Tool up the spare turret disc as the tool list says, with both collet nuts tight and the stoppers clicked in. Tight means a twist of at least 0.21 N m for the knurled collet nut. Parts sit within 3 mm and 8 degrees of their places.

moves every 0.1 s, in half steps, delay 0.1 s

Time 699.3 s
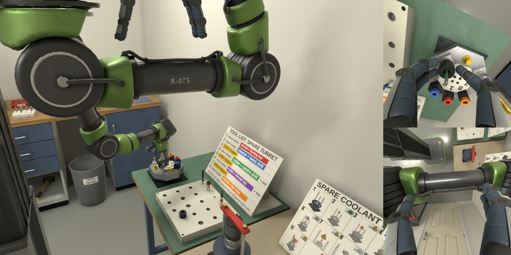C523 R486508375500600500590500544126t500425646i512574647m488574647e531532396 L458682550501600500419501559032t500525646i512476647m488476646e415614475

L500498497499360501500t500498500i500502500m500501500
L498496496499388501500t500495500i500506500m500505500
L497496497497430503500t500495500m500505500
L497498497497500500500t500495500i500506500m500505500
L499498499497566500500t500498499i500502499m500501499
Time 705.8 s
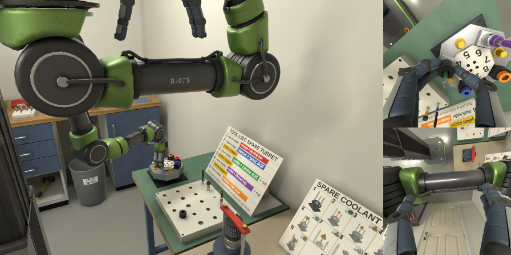C523 R486508375500600500590500544126t500425646i512574647m488574647e531532396 L458683551499600499534502594023t500521645i512481647m488480646e404617464

L500496500503518497500
hold
hold
hold
L499496499500496500500t500493498i500506498m500506498
L499496499500486500500t500499500i500501500m500501500
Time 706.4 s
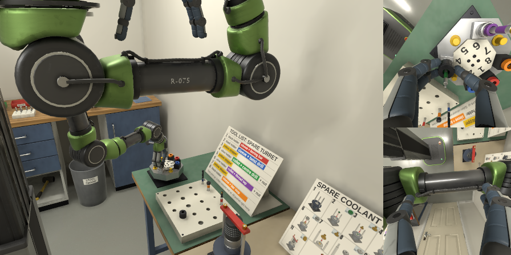C523 R486508375500600500590500544126t500425646i512574647m488574647e531532396 L459683551500600500541500591023t500521645i512480647m488480646e403617463

L499496499500454500500t500501500i500499500m500499500
L497498497500420500500t500502500i500497500m500497500
L497498497500388500500t500502500i500497500
L497498497500372500500
L499498499501364501500t500501499
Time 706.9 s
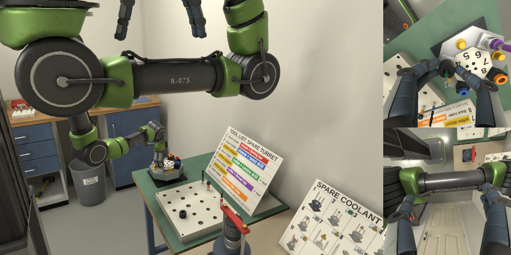C523 R486508375500600500590500544126t500425646i512574647m488574647e531532396 L458683550500600499496501600029t500524645i512478647m488477647e407617466

L499496499501360501500m500499500
L499498499500358503500
L500498497500358503500i500499500m500499500
L500498497499360501500t500500501
L500498497499362501500t500501501i500502500m500502500
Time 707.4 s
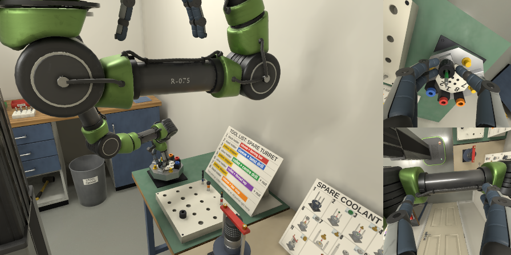C523 R486508375500600500590500544126t500425646i512574647m488574647e531532396 L458683550501600500414501550031t500525644i512477647m488476647e418613478

L498496496499388501500t500497501i500506500m500505500
L498498496497430503500t500496500
L497498497497500500500t500495500i500506500m500505500
L497500497497566500500t500499500i500501500m500501500
L499498499499614499500t500494498i500505498m500505498
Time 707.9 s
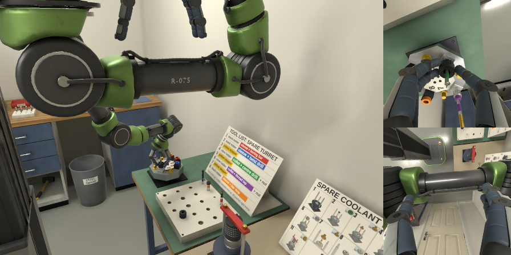C523 R486508375500600500590500544126t500425646i512574647m488574647e531532396 L458683550500600500400500500026t500523646i512481647m488480647e421610484

L497498497500638500500t500489496i500509496m500508497
L497498500501646499500t500486494i500512495m500511496
L497498500501646499500t500486495i500511496m500510497
L497498500501646499500i500512496
L500496500504646498500
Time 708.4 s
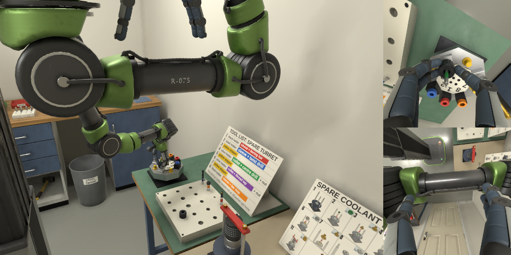C523 R486508375500600500590500544126t500425646i512574647m488574647e531532396 L458683550500600498443502582023t500521645i512481646m488481646e411615471

L500496500504642498500
L500496500503634497500
L500496500503610497500t500492498i500507498m500506498
Lt500499500i500501500m500501500
L499496501503514497500t500501500i500499500m500499500
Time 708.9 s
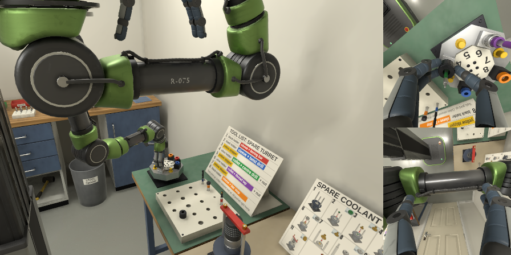C523 R486508375500600500590500544126t500425646i512574647m488574647e531532396 L458683550499600499532502595023t500522645i512481647m488481646e404617464

L499496499501456499500t500502500i500498500m500497500
L499498499501412499500t500502500i500498500
L499498499500382500500
L499498499501368501500
L499498499501362501500
